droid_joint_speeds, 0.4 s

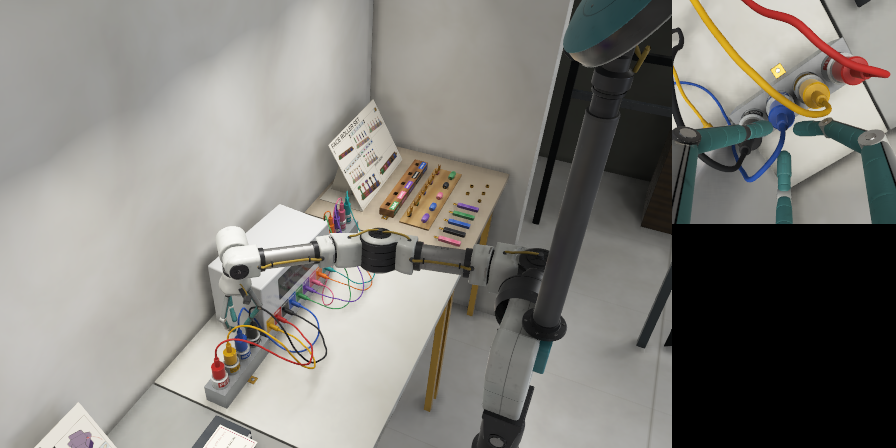R joints 87 -5 -79 39 77 -92 17, 749 34 1039, 5 1 -100, 90 44 5, 27, tips 0 -20 199, 15 9 200, -19 11 199. Torso joints 435. Base. Camera -35 992 2341, 35 -70 -62, -90 -45 0

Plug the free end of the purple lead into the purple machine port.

[0.25, -0.09, -0.02, -0.21, 0.16, -0.14, -0.10, 0.84, 0.000, 0.000, 0.000, 0.000, 0.000, 0.000, 0.000, 0.000, 0.000, 0.001, 0.000, 0.000, 0.000]
